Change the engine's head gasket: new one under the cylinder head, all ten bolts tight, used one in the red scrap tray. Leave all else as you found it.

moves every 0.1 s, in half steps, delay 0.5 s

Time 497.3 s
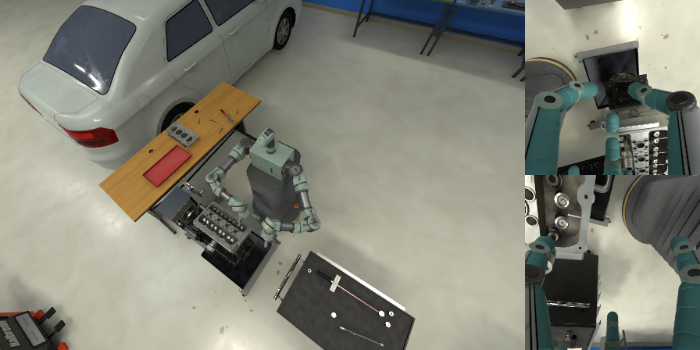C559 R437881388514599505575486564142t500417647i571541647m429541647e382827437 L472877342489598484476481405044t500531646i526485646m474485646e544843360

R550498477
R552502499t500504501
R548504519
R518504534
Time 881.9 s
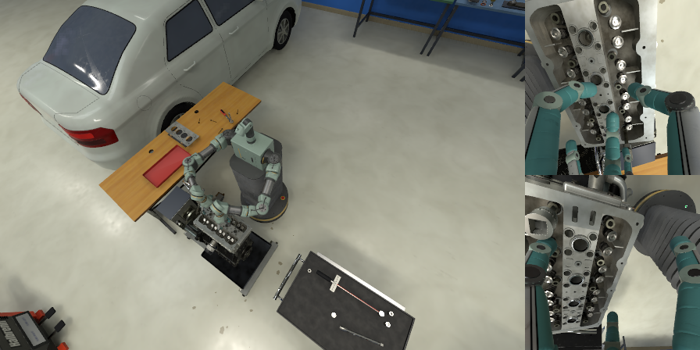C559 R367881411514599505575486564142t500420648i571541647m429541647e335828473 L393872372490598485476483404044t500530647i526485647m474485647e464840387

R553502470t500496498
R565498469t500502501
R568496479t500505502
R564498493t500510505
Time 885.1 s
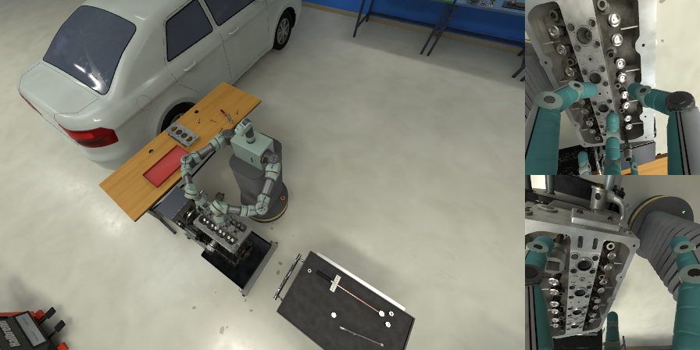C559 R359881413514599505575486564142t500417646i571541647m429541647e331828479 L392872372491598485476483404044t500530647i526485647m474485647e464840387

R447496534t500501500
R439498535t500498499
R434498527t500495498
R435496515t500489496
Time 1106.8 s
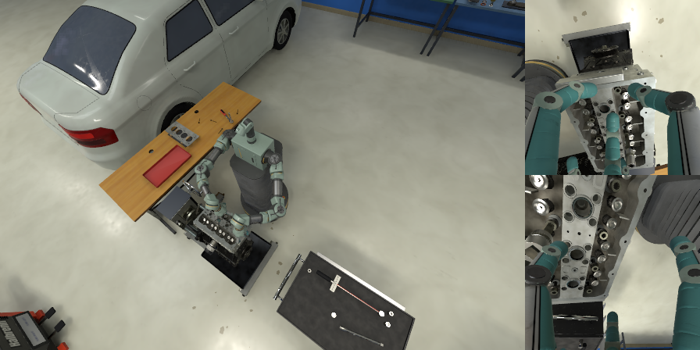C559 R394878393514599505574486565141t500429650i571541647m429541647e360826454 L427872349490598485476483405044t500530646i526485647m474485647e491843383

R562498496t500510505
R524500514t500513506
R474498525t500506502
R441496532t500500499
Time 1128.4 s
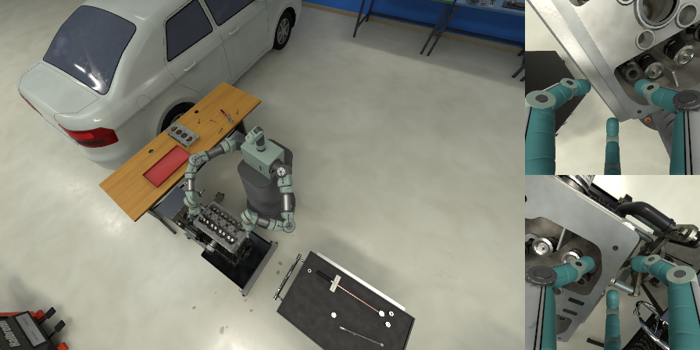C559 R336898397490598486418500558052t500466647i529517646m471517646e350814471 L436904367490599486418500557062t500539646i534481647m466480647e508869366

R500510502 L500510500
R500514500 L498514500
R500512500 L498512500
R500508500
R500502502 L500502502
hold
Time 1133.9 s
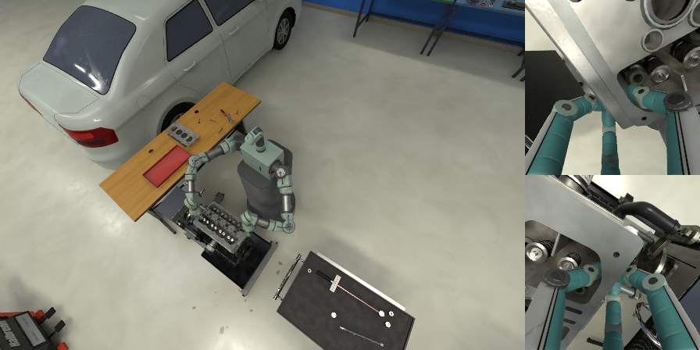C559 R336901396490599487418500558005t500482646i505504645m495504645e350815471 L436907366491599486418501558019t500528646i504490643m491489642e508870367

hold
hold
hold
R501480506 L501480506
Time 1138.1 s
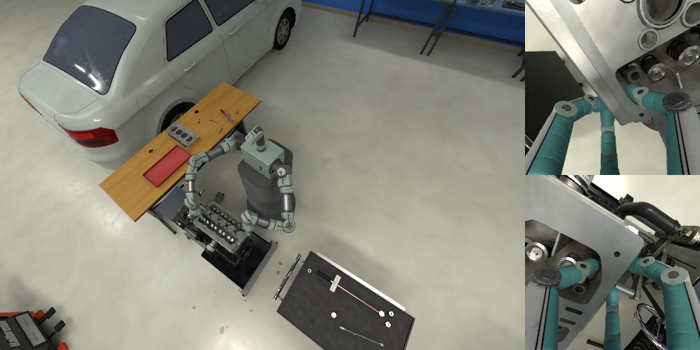C559 R337901396490598486418500558038t500473646i524514647m476514647e350817471 L436905367490599486418500558019t500527646i502488642m493488641e508870367

Rt500505500m504496500
Rt500505500m505496499
Rt500505500m505495499
Rt500499500m505495499
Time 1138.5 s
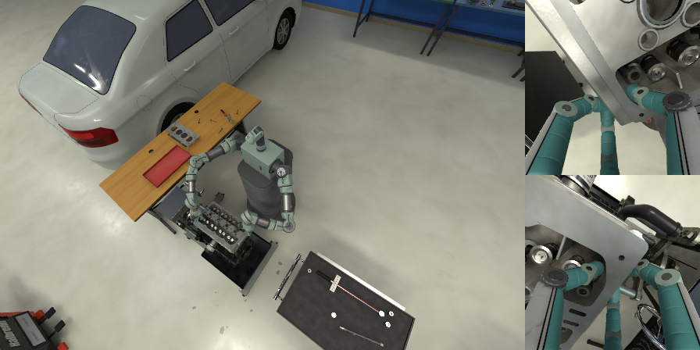C559 R337901395490598486418500558027t500480646i518512647m482512647e350817470 L436905367490599486418500558019t500526646i502488642m493488641e508870367

Rt500499500m505494499
Rm506494499
Rm506494498
Rm507493498
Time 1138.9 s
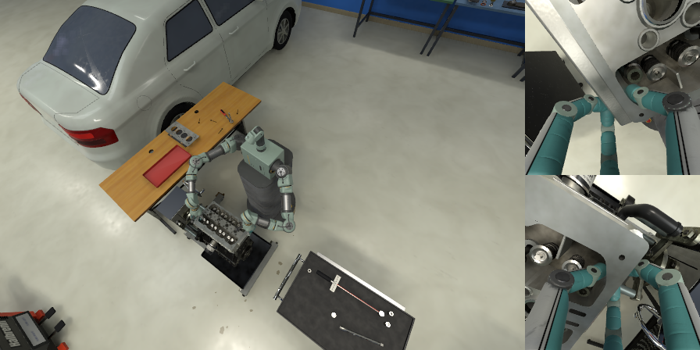C559 R338901395490598486418500558021t500485647i519512646m485511648e350817470 L436905367490599486418500558019t500526646i502488642m493488641e508870367

Rm507493498
hold
Rm507492498
Rt500513494i485491493m517486488
Rt500525485i471483480m531478472
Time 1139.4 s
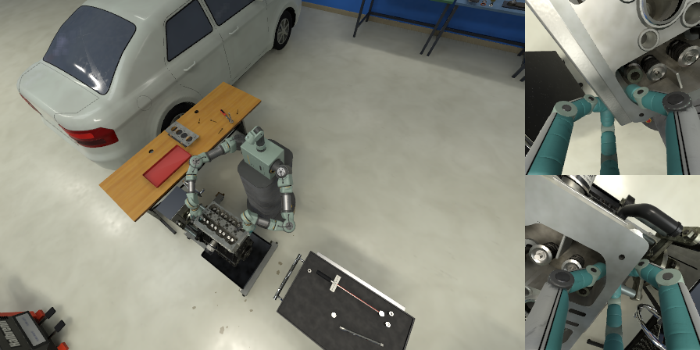C559 R337901395490598486418500558020t500484647i519512646m488510648e350817470 L436905367490599486418500558019t500526646i502488642m493488641e508870367

R504494502t500533476i464478469m537473458
R504490502t500533476i473480475m529473465
R504486502i472480474m529473466
R504482502
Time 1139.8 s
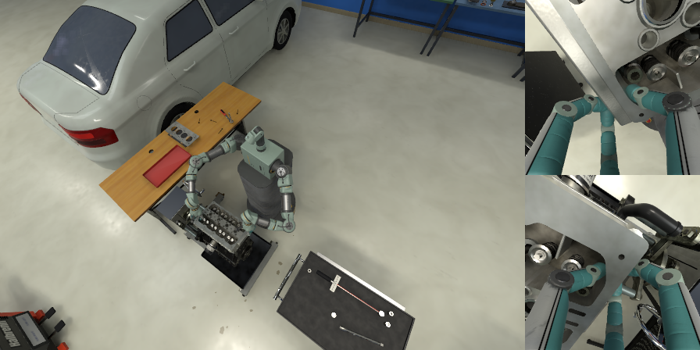C559 R337901395490598486418500558018t500484647i519511646m491510649e350817470 L436905367490599486418500558019t500526646i502488642m493488641e508870367

R504480504m528472466
R504478504
hold
hold
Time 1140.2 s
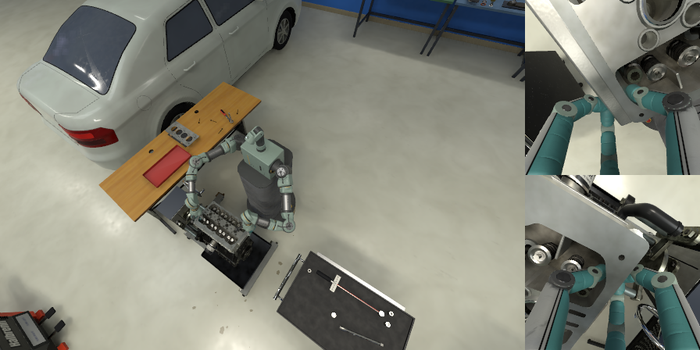C559 R337902395490599486418500558007t500487646i509509642m499509645e350817470 L436905367490599486418500558019t500526646i502488642m493488641e508870367

R506476503
R506474503t500533476m527471467
R506472503t500532477m531474463
R506470503
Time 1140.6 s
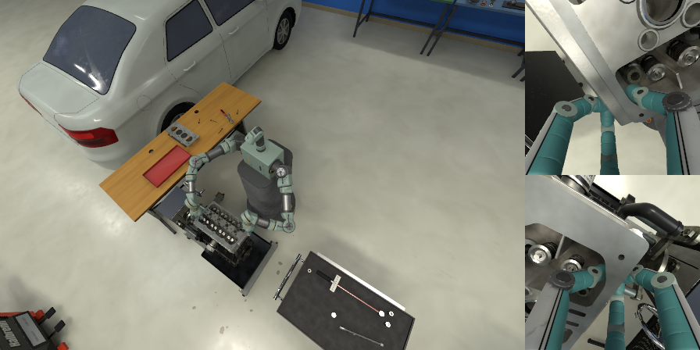C559 R337902395490599486418500558007t500487646i508509642m499509645e350816470 L436905367490599486418500558019t500526646i502488642m493488641e508869367

Re507488493
hold
hold
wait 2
R506472503
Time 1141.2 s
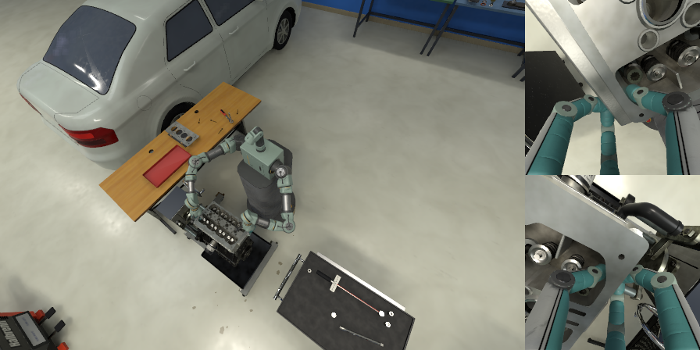C559 R337901396490599487418500558007t500487646i508509642m499509645e350816470 L436905367490599486418500558019t500526646i502488642m493488641e508869366

R506470503 Li476525472
hold
R506470503
R506470503
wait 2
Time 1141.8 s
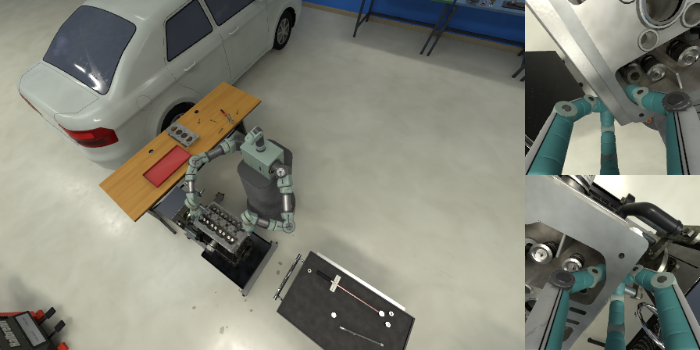C559 R338901396490599487418500558007t500487646i509509642m499509645e351815470 L436905367490599486418500558019t500526646i502488642m493488641e508869366

hold
R504470502
hold
R504470504
R504470504
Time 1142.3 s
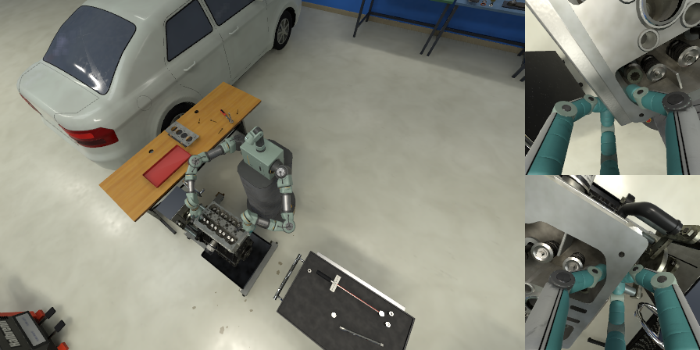C559 R338900396490599487418500558007t500486646i509509642m499509645e351814470 L436905367490599486418500558019t500526646i502488642m493488641e508869366

R504468504
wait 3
R504476502
R504482500
R504488500
R502492500
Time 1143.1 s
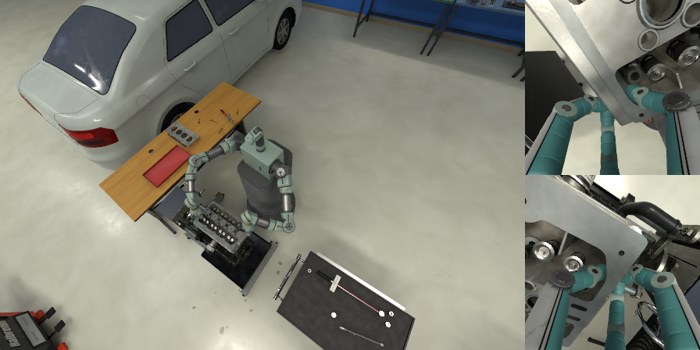C559 R338900396490599487418500558007t500486646i509509642m499509645e351814470 L436905367490599486418500558019t500526646i502488642m493488641e508869366

R502492500
R502492500
hold
hold
hold
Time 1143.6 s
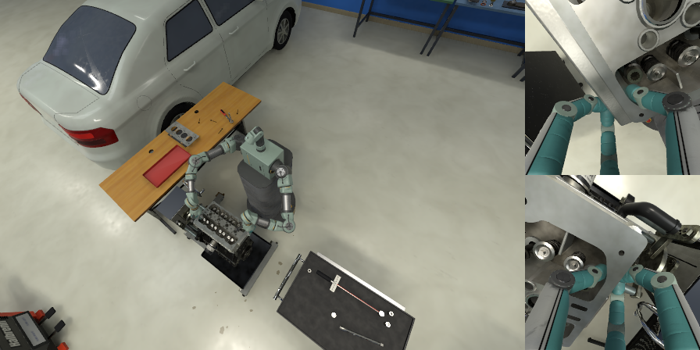C559 R338900396490599486418500558007t500487646i508509642m499509645e351814470 L436905367490599486418500558019t500526646i502488642m493488641e508869367

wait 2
Rt500517490i485489489m518485484
R500492502t500499500i499500500m501500500
R498492502t500498500i501501500m499500500
R496492504t500498500i502501500m498501500
R495496507t500497500i502501500m498501499
R495496509t500493500i508503501m489503500
Rt500485500i515505503m481506501
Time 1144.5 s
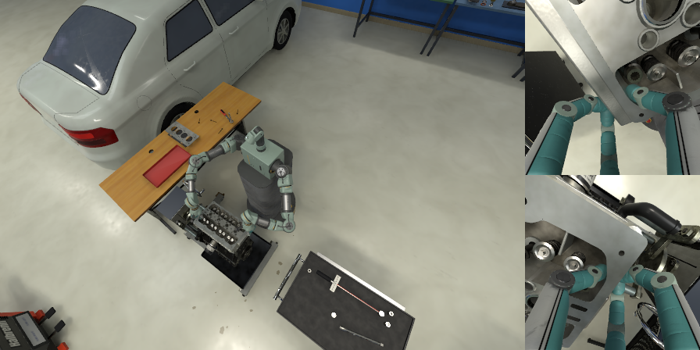C559 R338900396490599486418500558007t500486646i509509642m499509645e351815470 L436905367490599486418500558019t500526646i502488642m493488641e508870367

R499498506t500488500i513504503m482504501
R498502504t500494500i507501502m487502501
R498506502
R498508502t500501500i501500500
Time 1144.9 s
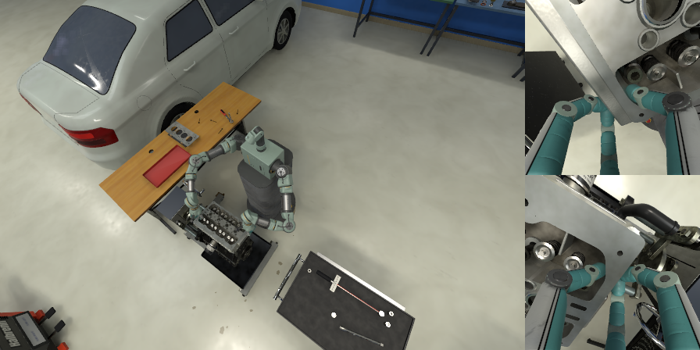C559 R337899396490598486418500557015t500482646i511511643m496511645e350815470 L436905367490599486418500558019t500526646i502488642m493488641e508870367

R500508500i501500500
Rm499500500
hold
R500498504
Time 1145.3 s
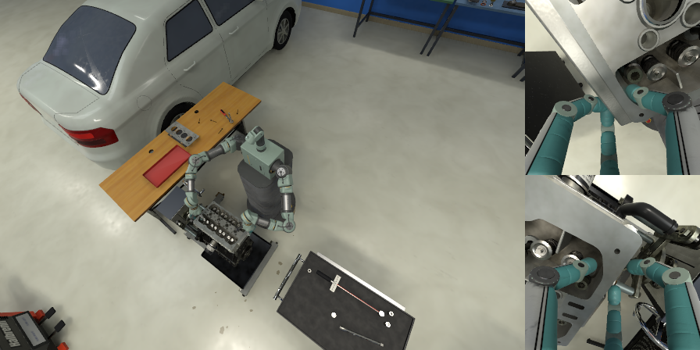C559 R337899396490598486418500557041t500469646i524515646m478515646e350815471 L436905367490599486418500558019t500526646i502488642m493488641e508870367

hold
hold
R504498504t500505500i497498501m504497500
R506496501
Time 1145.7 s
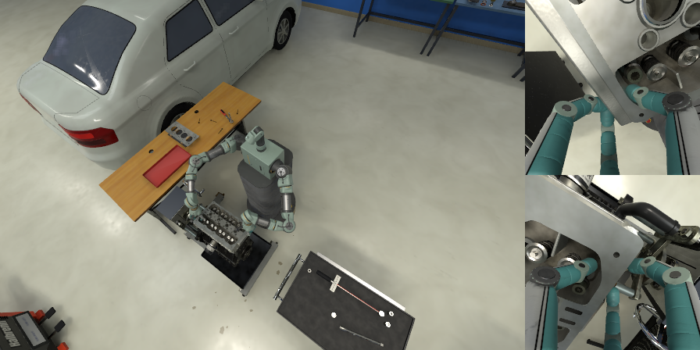C559 R336901396490598486418500558043t500470647i525515646m475515647e350816470 L436905367490599486418500558019t500526646i502488642m493488641e508870367

R508496499t500505500i496498500m504497500
R508496497t500505500i495497500m505497500
Rt500505500i495497500m504497500
Rt500505500i495497500m504496500
Rt500505500i500499500m504496500
Rt500505500m505496499
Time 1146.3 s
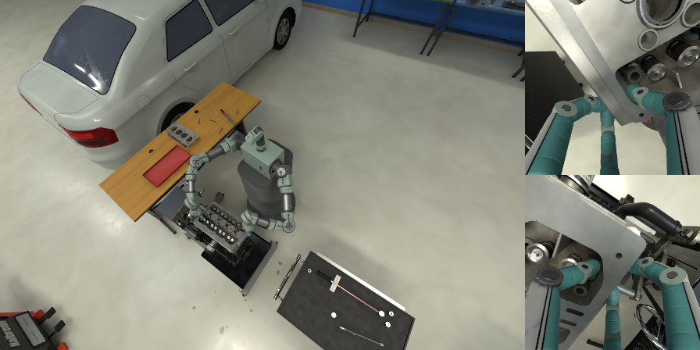C559 R337901396490598486418500557036t500475647i523513647m478513647e350816470 L436905367490599486418500558019t500526646i502488642m493488641e508870367

Rt500505500i501500499m505495499
Rt500505500m505495499
Rt500505500m505495499
Rt500499500m506494499
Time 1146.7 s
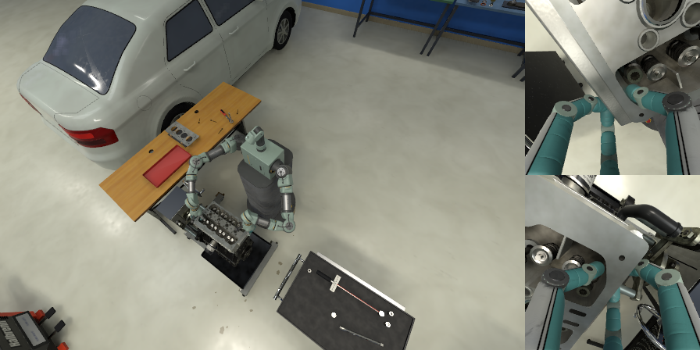C559 R337901395490598486418500557026t500481647i519512647m483512647e351816469 L436905367490599486418500558019t500526646i502488642m493488641e508870367

Rt500499499
Rm506493498
Rm507492498
hold
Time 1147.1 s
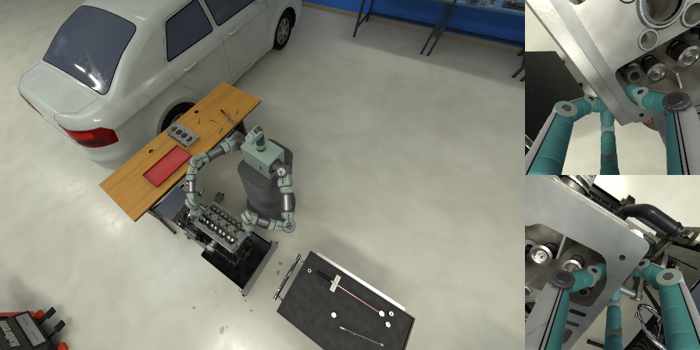C559 R338901395490598486418500557021t500486647i520512647m486511648e351816469 L436905367490599486418500558019t500526646i502488642m493488641e508870367

R506496499m507492498
R508496497t500506497i493496497m510490493
R512496495t500518490i478486487m525481480
R512496495t500528482i466479474m536474463 Li477526472
R513496493t500530478i469478472m534472461
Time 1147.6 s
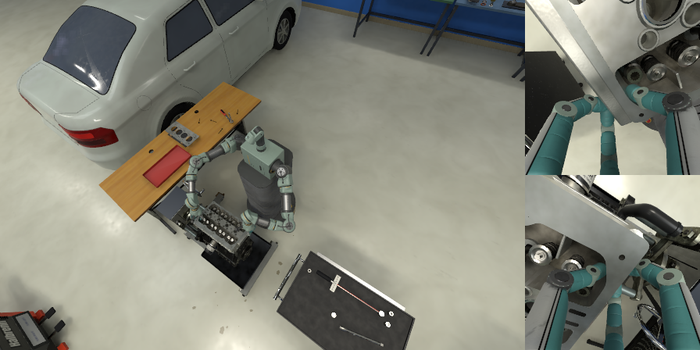C559 R337902395490598486418500557020t500484647i520512646m489510649e351816469 L436905367490599486418500558019t500526646i502488642m493488641e508870367

R515494492i474478476m529471465
Rt500529479i475477477
Rm528470466
Ri476476477
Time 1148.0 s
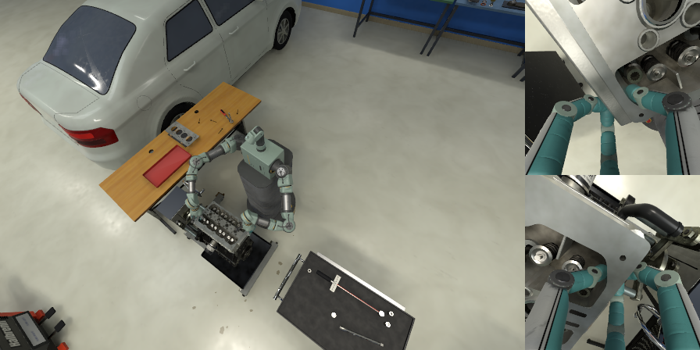C559 R338902395490599486418499558009t500488645i510511643m499510645e351816469 L436905367490599486418500558019t500526646i502488642m493488641e508870367

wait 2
R515490494t500530478m527469466
R515488494
R515486494
R515484494t500531477i477475478m527468467
R517482494
R517480494
R517478494t500531476i478475478m526467467
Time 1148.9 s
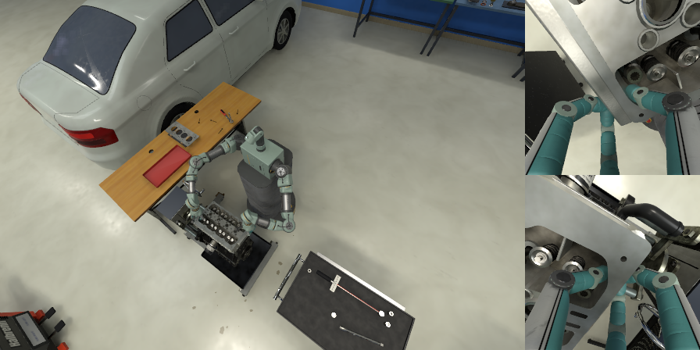C559 R338902395489599487419499558008t500489644i509511642m499511645e351816468 L436905367490599486418500558019t500526646i502488642m493488641e508870367

R517476494t500528480i472478473m531472462
R518474496
R518472496
hold
hold
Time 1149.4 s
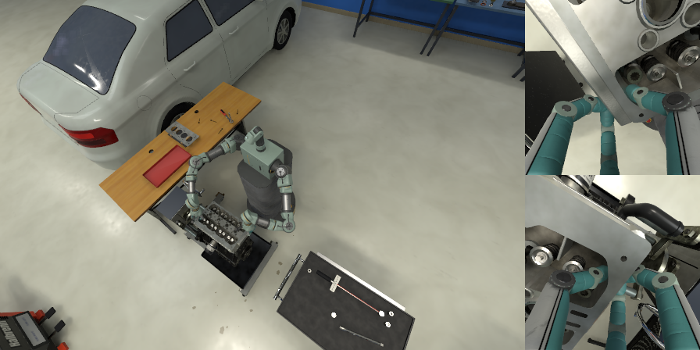C559 R338902395489599487419499558008t500489644i509511643m499511645e351816469 L436905367490599486418500558019t500526646i502488642m493488641e508869367

R518472496
R518470496
R518468496
R516466496
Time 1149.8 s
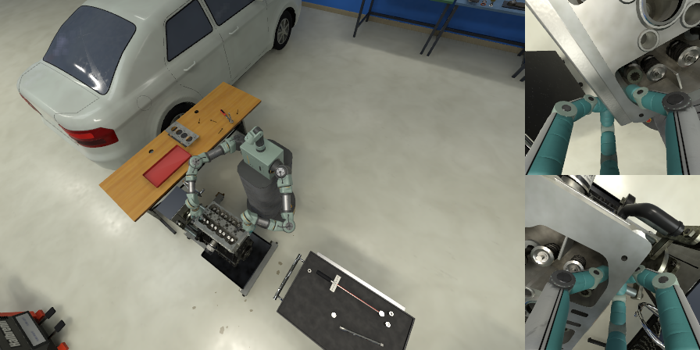C559 R338901395490599487419499558009t500489644i509512643m499511645e351815469 L436905367490599486418500558019t500526646i502488642m493488641e508869367

hold
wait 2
R515470494
R516468496
R516466496
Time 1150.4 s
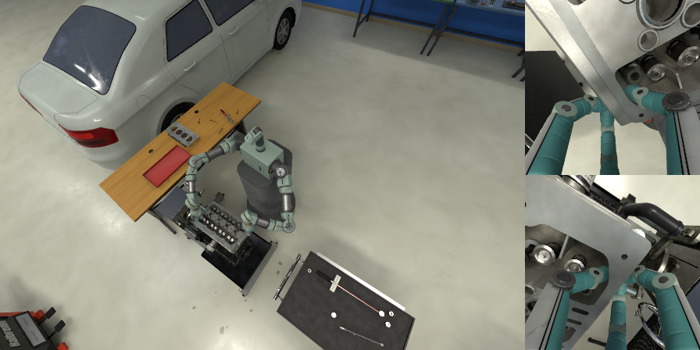C559 R338901395490599487419499558009t500489644i509512643m500512645e351815469 L436905367490599486418500558019t500526646i502488642m493488641e508869366

R516466496
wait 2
R515470494t500511496
Rt500518492
hold
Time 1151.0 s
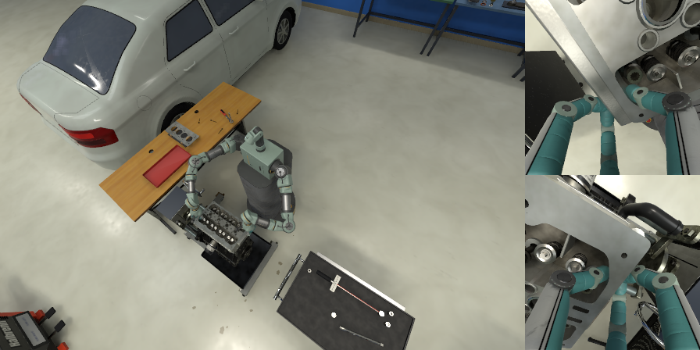C559 R338900395490599487419499558009t500489644i509512643m500512645e351814469 L436905367490599486418500558019t500526646i502488642m493488641e508869366

Rt500520491
Rt500519491
Rt500518492
hold
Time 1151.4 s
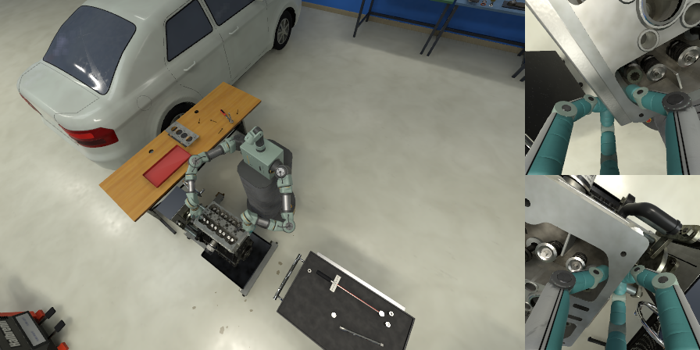C559 R338899396490599487419499558008t500487647i509510643m499509645e351814470 L436905367490599486418500558019t500526646i502488642m493488641e508869367

Rt500518492
hold
Rt500518493
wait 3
Rt500517493
R519480492
R519478492
hold
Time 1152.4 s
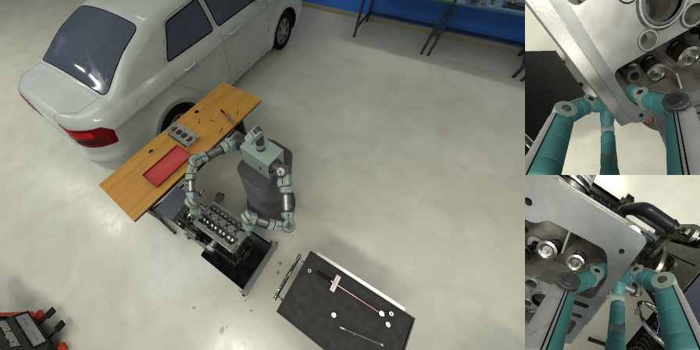C559 R338899396490599487419499558008t500487650i509510643m500509645e351813470 L436905367490599486418500558019t500526646i502488642m493488641e508869367

Rt500518493
R519478492
Rt500518493
Rt500518493
hold
Rt500518493
Rt500518493
Rt500508494i491490497m517483483
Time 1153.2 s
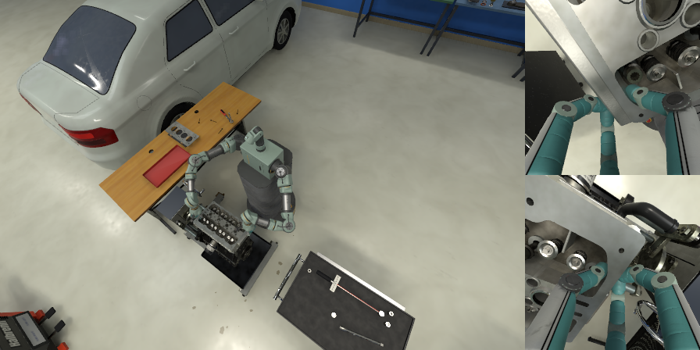C559 R338898396490599487419499558008t500487651i509510643m500509645e351813470 L436905367490599486418500558019t500526646i502488642m493488641e508869367

R515484492t500491495i509501504m483501502
R510488495t500484492i517505503m473505501
R504496498t500479491i518505501m469506500
R498504502t500489498i515503500m474504499
R496506504t500498502i510500500m483501499
R497502506i506499500
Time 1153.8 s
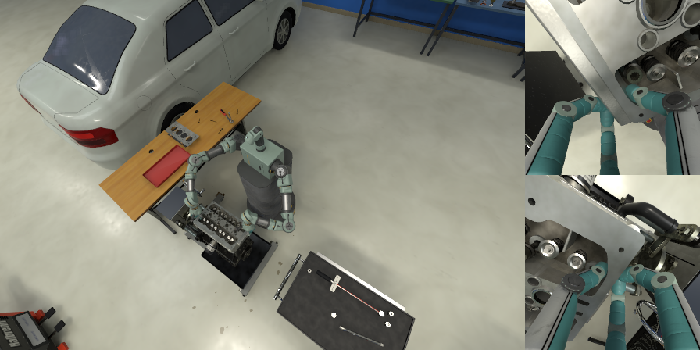C559 R338898396490599487419499558009t500486651i510510644m499510645e351813470 L436905367490599486418500558019t500526646i502488642m493488641e508869367

Rt500499502i497497499m502499500
Rt500513495i476487490m524489493
Rt500526488i462479478m539481482
Rt500529484i462479473m540480476
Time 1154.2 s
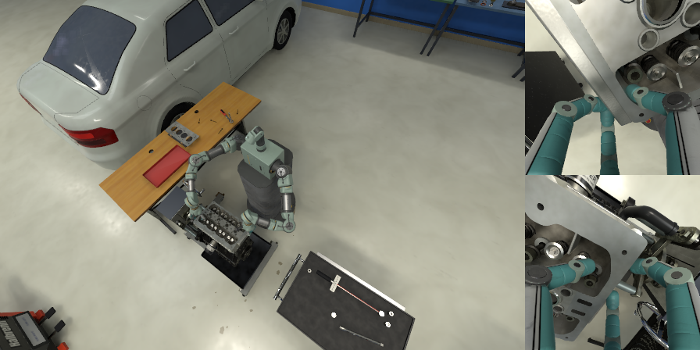C559 R339897395490598486418500558051t500468644i527517646m468517646e351813470 L436905367490599486418500558019t500526646i503488642m493488641e508870367

Rt500488506i515506507m490505507 Lt500481492i486513488m512511491
Rt500483507i526511512m480508511 Lt500501500i500501500m501500500
Rt500481507i530512512 Lt500502500i501500500m499500500
Rt500493502i519506505m488504504 Lt500503500i502500500m498500500
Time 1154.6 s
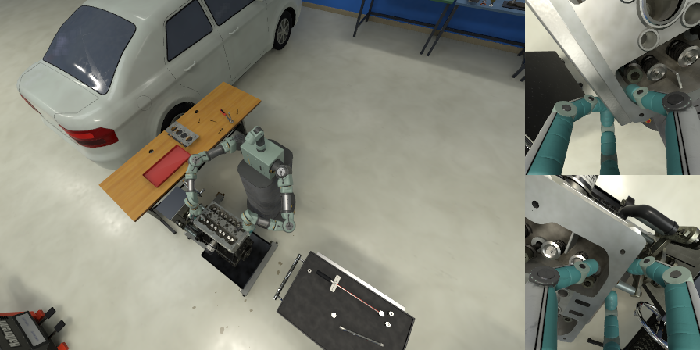C559 R338898396490598486418500558031t500477643i518512643m477512643e351813470 L436905367490599486418500558019t500526646i502488642m493488641e508870367

Rt500501499i502499500m497500500 Lt500503500i502499500m498499500
Ri495497498m501499499 Lt500507500i513496501m490497502
Ri493497498 Lt500513500i527489502m478492503
Lt500509500i531488501m473493503
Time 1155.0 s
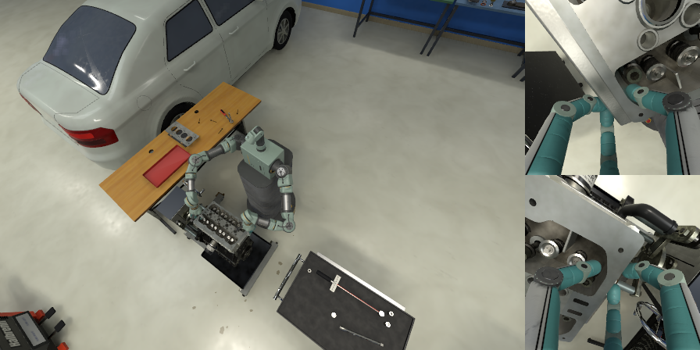C559 R338898396490598486418500558037t500472647i522514646m479514646e350813471 L436905367490599486418500558023t500528646i504487643m492486642e508870367

Rt500500501 Lt500503500i519497501m484497502
Li507502501m494500501
Ri499500500 L502484504i500504501m500501501
L505462508
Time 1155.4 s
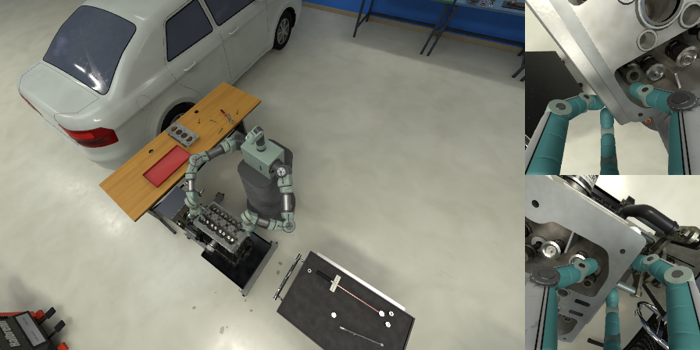C559 R338898396490598486418500558045t500471646i528515647m474515647e351814470 L436905367490599486418500558041t500536646i516482645m482483644e508869367

L519432504
L540410496
L547416487502474504500i500501500e536430480
L533446490507432509500
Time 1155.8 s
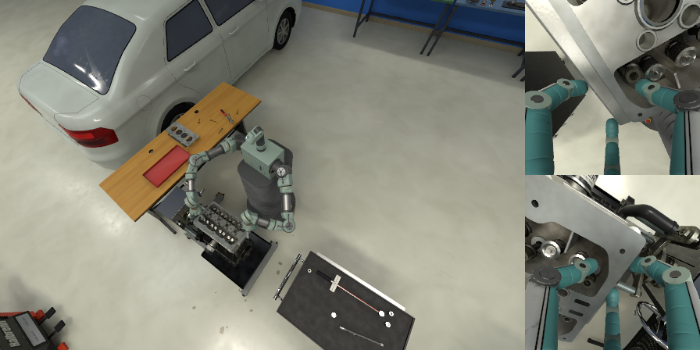C559 R338898396490598486418500558043t500471647i526515647m474515647e351814470 L436905367490599486418500558064t500540647i534479646m466480646e508869366

L514478497509416511500
R500498502 L502494502507438507500
hold
hold
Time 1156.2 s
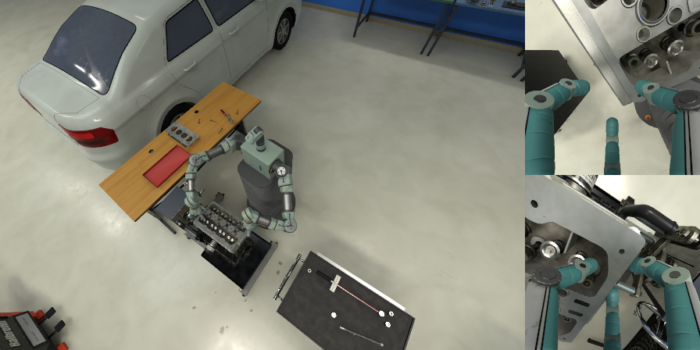C559 R338898396490598486418500558043t500471647i526515647m474515647e351813470 L441892366490598486417499555063t500539647i534480646m466480647e512857362

hold
hold
L500498504505456508500t500509500i508496500m492496500
L500498502509410513500t500510500i509495500m491495500
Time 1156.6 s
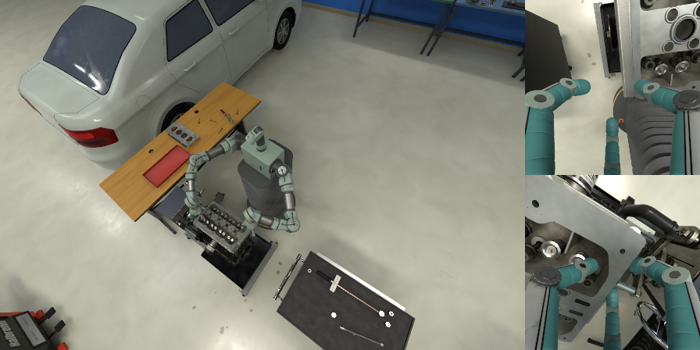C559 R338898396490598486418500558043t500471647i526515647m474515647e351814470 L442890366490598486402493520063t500539647i534480646m466480647e514853361

L500498502512374519500
L500496502512366519500e502476496
L500496504512364519500
L500496504514364521500
L500496502514364521500
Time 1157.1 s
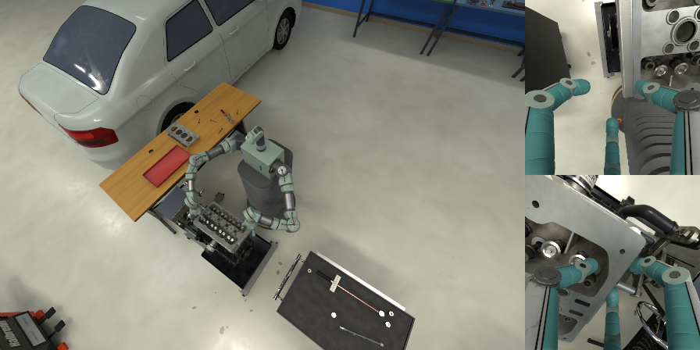C559 R338898396490598486418500558043t500471647i526515647m474515647e351814470 L442890366490599486401491508070t500544647i537479646m463478647e515851361

L500498502514366521500
L500496502514366519500
L500496504514364519500
L500496502514364519500
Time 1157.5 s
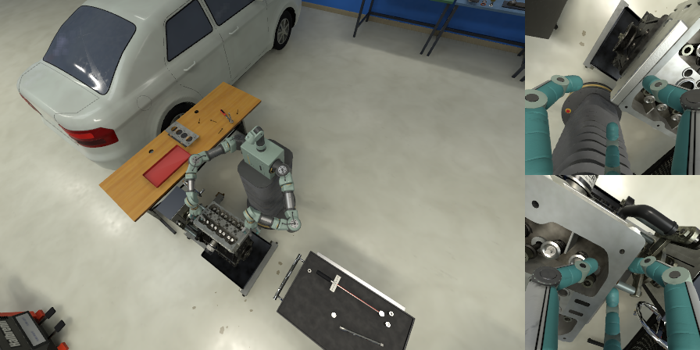C559 R338897396490598486418500558043t500471647i526515647m474515647e351813470 L442890366490598486420484442082t500549646i542476646m458475647e515847361

L500498504514364521500e500480498
L500498502514364521500
L500498504514364519500
L500494502514366519500
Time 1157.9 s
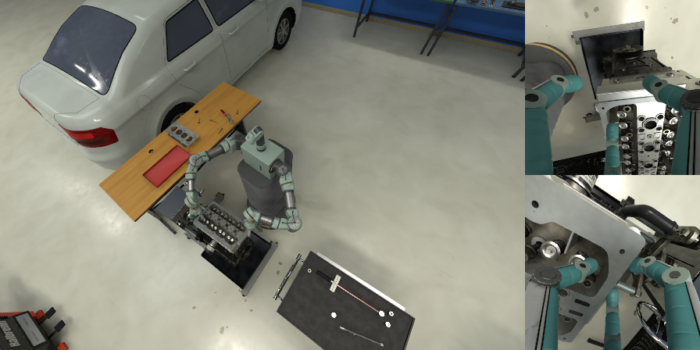C559 R338898396490598486418500558043t500471647i526515647m474515647e351813470 L442890366490598486489485402082t500549646i543476646m458475647e517842360

L500494504514366519500
L500496502512364519500e496484498
L500496502512364519500
L500498502514364519500
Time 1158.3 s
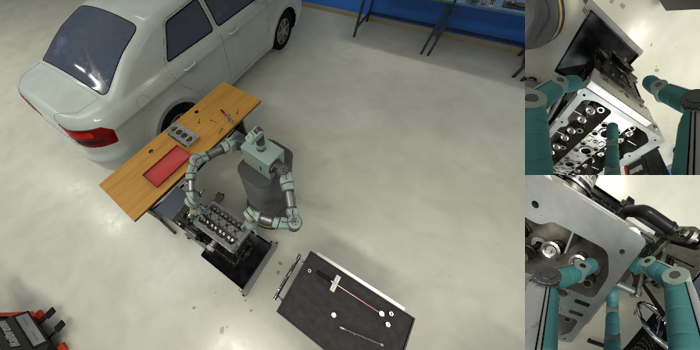C559 R338898396490598486418500558043t500471647i526515647m474515647e351814470 L442890366490598486565496424082t500549646i543476646m458475647e517837360

L500498504514366521500
L500498504514364521500
L500496504512364521500
L500496502512364519500
